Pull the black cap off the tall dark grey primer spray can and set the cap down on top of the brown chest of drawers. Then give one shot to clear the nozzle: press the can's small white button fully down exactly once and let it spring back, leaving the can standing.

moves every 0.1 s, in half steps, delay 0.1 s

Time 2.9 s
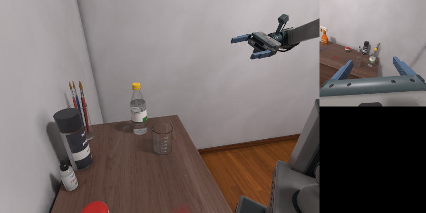C528 R576528416406510468467465587110e621506348

hold
R487502493499500497500
R467504486500500494500
R437508473500500489500
R415510464499500485500
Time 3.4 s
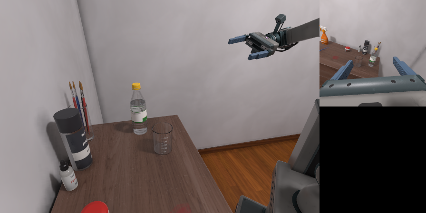C528 R569529413406513468465466587110e621506345

R399514456498500480500
R395514454498500480500
R393514456498500480500
R395514456497502480500
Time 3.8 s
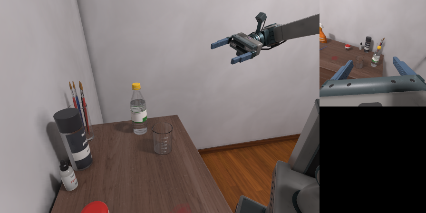C528 R548532404409525467461473588110e619504338

R395514454498502480500
R395514454498502480500
R393516456498500480500
R393516454498500480500
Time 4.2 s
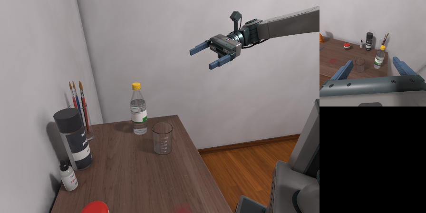C528 R527535395413538467458480588110e617504336

R395518454498500480500
R397518455498502480500
R397520455498502482500
R395520454498500482500
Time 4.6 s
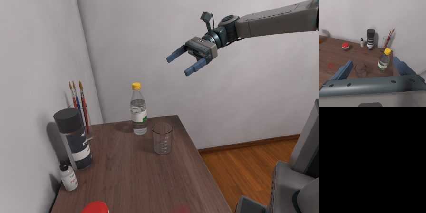C528 R505539386419549467455487589110e610505339

R395522454498500482500
R395524454498500482497e443518529
R398526453498500482500
R399526456497500484500
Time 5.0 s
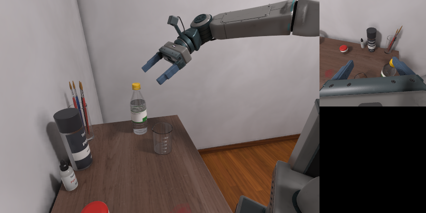C528 R484544377427559465454494589107e598509345

R398530453499500485500
R400532454499500485497
R402534454499502485500
R402538454499502485497
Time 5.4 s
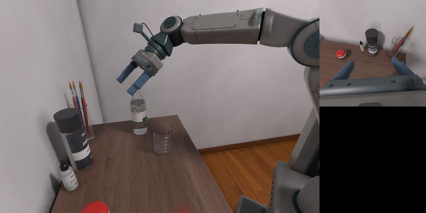C528 R463551368434566465454501589104e580517348

R404540453499500485500
R407542456498500487500
R422536462499500491500
R443528469500500494500
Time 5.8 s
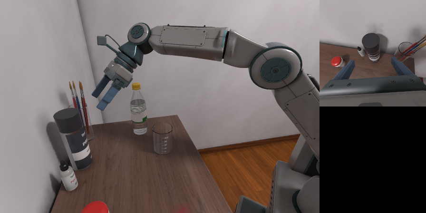C528 R445559359441572464454506589101e561531348

R467516484
hold
hold
hold
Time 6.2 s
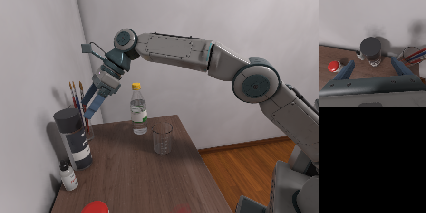C528 R441561357442573465454506589101e556536348

hold
R500498500
hold
hold
R498502499
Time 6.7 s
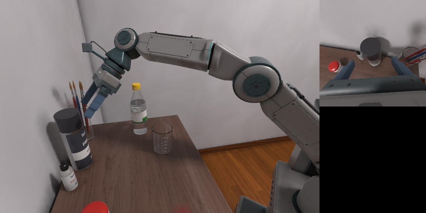C528 R441561357442573465454506589101e556536348

R489514494
R478528486498500499491
R465544479
R462550476500500500484
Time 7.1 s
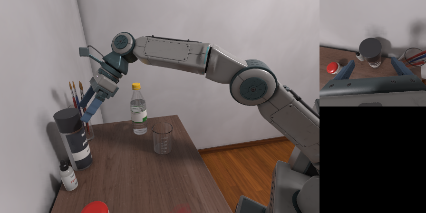C528 R436566355442573464454507589092e553540347

R464546477
R471536481
R479526488
R486518491
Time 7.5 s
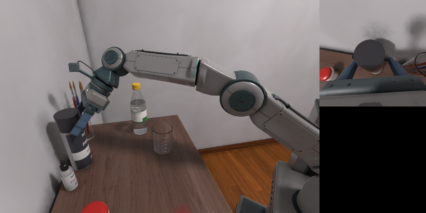C528 R430574351442573464454507589085e548545346

hold
R498502499500500500497
R500500500
hold
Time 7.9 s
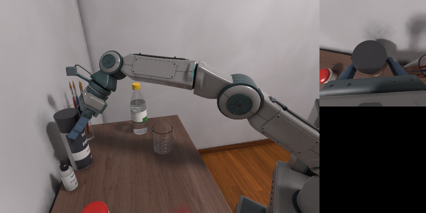C528 R429575351442573464454507589082e547547346

hold
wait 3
R500498500500500500460
R500498500500500500460
R500498500500500500460
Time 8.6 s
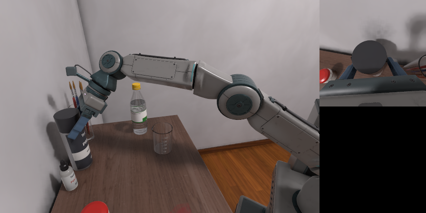C528 R429575351442573464454507589067e547547346

R500500500500500500490
R500500500500500500490
R502498501500500500490
R509490505
R519484511
R534484518
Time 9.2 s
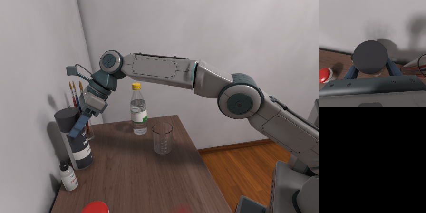C528 R431574352442573465454507589067e548545346

R540492518
R533504516
R518510509
R510508497504500501500
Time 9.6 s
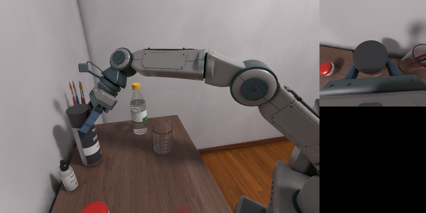C528 R437575354442573464454507589067e555537347

R508500488509500505500
R512496477518500509500
R517496470523500512500
R520496462529500514500
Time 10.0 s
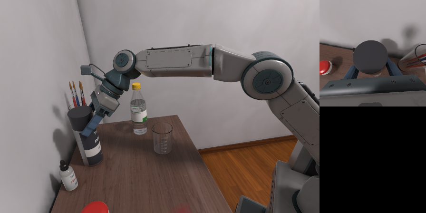C528 R439574351437573473454494589067e561529341

R522500461531500515500
R523502459531500515500
R523506459531500515500
R523510459531500515500
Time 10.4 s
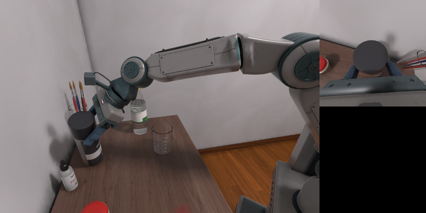C528 R443574342429569490457468584067e571520331

R521512459531500515500
R520516462529500514500
R516518466526500511500
R516518467520500509500
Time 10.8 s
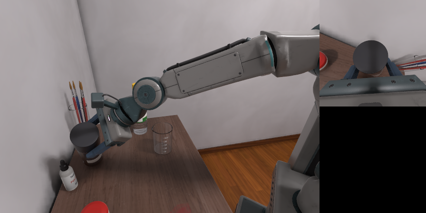C528 R447577335421561505462445574067e578515321

R514520471513500507500
R512520477506500502500
R507518486
R500510494
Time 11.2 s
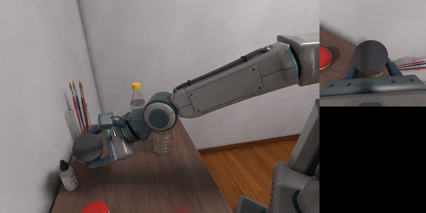C528 R450579330418556510465437569067e580514315

R495502507492500493505
R489494519484500490500
R483490530479500488500
R478488539472500484500
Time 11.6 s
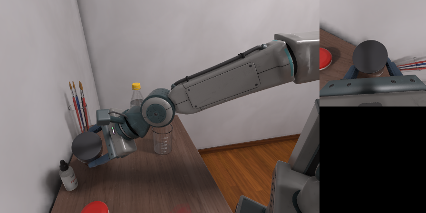C528 R448577333420560505462443573067e579515320

R476484544466500482500e468518567
R473486552462500480500
R472488556462500480500
R473494552464500481500
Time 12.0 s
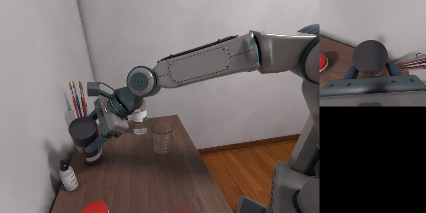C528 R444574342429569490457468584067e571519332

R475498546468500482500
R480502539469498485500
R482504534473498486500
R484506528478500490500
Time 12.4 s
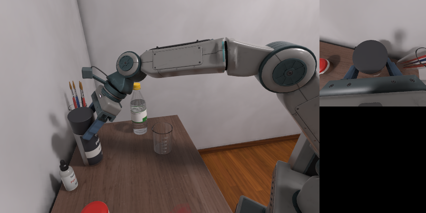C528 R439574351437573475454491588067e562528342

R486506521484500492500
R491504514487500493500
R494504511491500495500
hold
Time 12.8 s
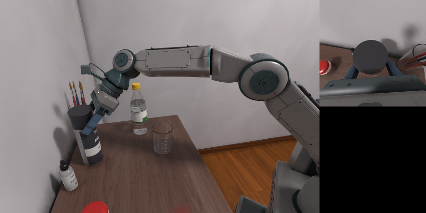C528 R437575354440573468454501589067e557534346

hold
hold
R500504500500500500519
hold
hold
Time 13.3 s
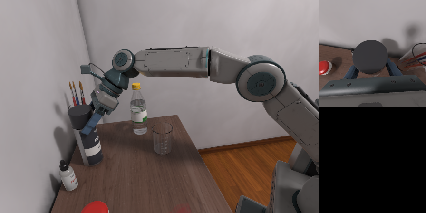C528 R437575354440573468455502589085e557534346

hold
hold
R500498500
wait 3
R494482498
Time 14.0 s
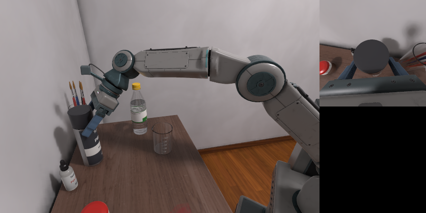C528 R437575354440573468455502589086e557534346

R488466498502498501500
R487464495504498501500
R491472497504500501476
R494482498
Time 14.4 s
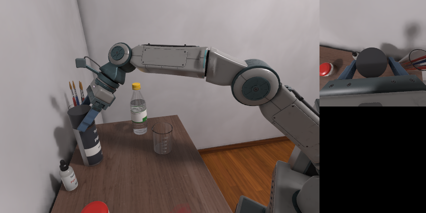C528 R435569354440573469454500589075e554537345

hold
R499498502
R502496501
R502484501500500500494
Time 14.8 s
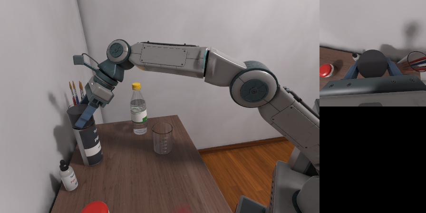C528 R435568354440573469454500589067e553538345

R501468498
R504452495
R507444492
R512450489
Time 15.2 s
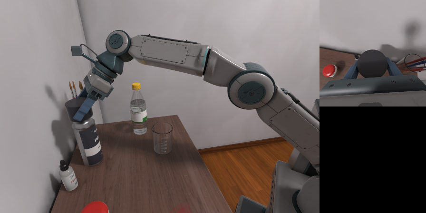C528 R436559353440574469454500589067e552540345

R512462489
R507478492
hold
R500502500
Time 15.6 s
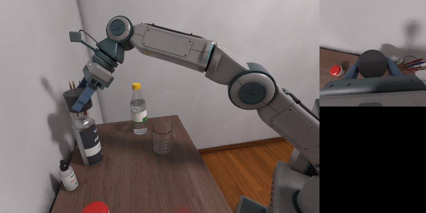C528 R437554352440574469454500589067e552539345

hold
hold
hold
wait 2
R501502498
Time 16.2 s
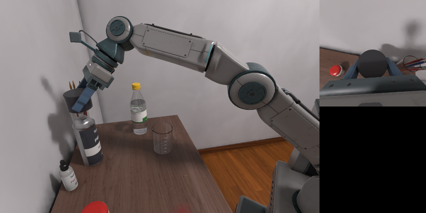C528 R437554352440574469454500589067e552539345

hold
hold
R500498500
hold
R508498494499504502500
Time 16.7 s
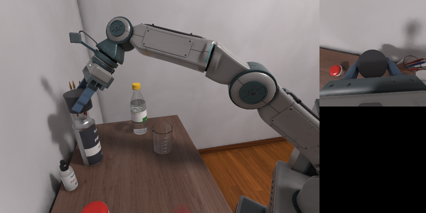C528 R437554352440574469454500589067e552539345

R524498481499510502500
R542500466500520500500
R556512456500530500500
R558534455500534500500
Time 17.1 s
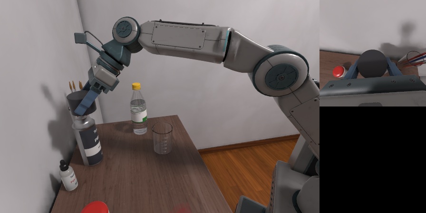C528 R444555346436573477466500594067e566523336

R554562462500536500500
R539590474499534497500
R526608482499530497500
R519610490501528498500
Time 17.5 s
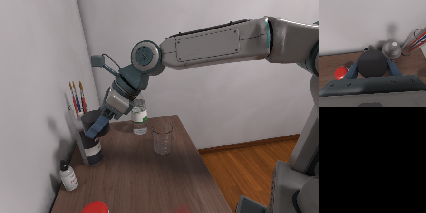C528 R453571339432573492489500599067e578515327

R513610492501526498500
R511606493500522500500
R510600495500516500500
R507590498500512500500e476516479
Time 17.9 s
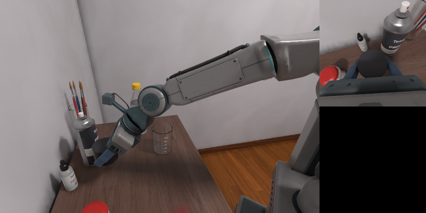C528 R455593338432573503504500600067e576516321

R503576499e474516484
R501558498500504500500e479514495
R502540501
R502524501
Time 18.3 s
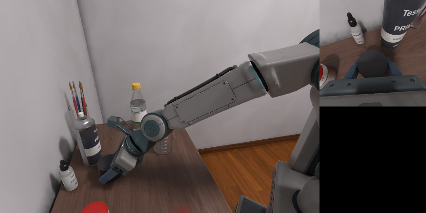C528 R456605338432573505508500600067e572519320

hold
R500502500
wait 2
R500502500500500500517
hold
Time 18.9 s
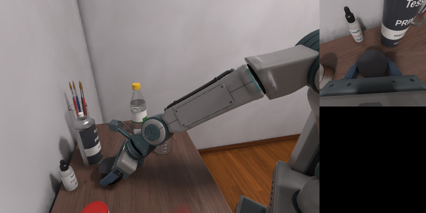C528 R456606337432573505508500600069e571519320

hold
hold
R502490501
R506472500
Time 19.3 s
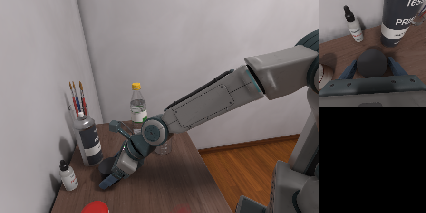C528 R456606338432573505508500600084e571519320

R511448498
R516424497
R514408503
R507398509500502500500
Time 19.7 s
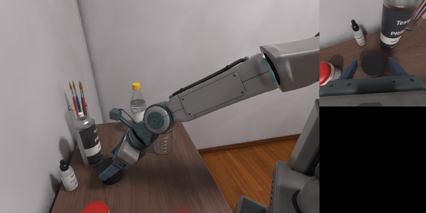C528 R459592337432573505508500600084e578515317

R499398515501504498476
R491396518499506497500
R486398522499506497465
R479402531500506500500
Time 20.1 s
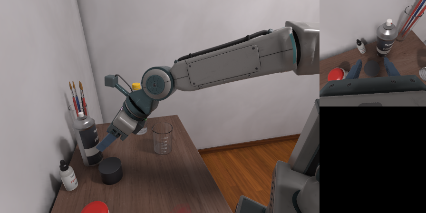C528 R457571341433574507511500599035e581514316

R472412537500506500480e476512515
R460430547500506500500
R457450549500506500485
R461472539
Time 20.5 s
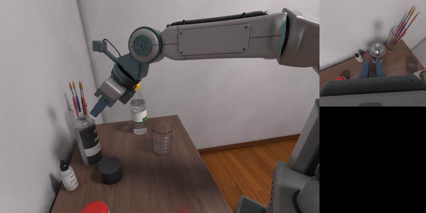C528 R450556350434574510516500599000e574518319

R474486525
R489496513
R497498503
hold
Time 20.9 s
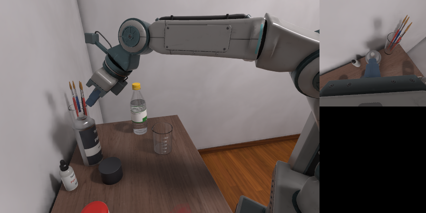C528 R447555353433574511516500599000e570520321

hold
R480504503
R457506506
R446520508
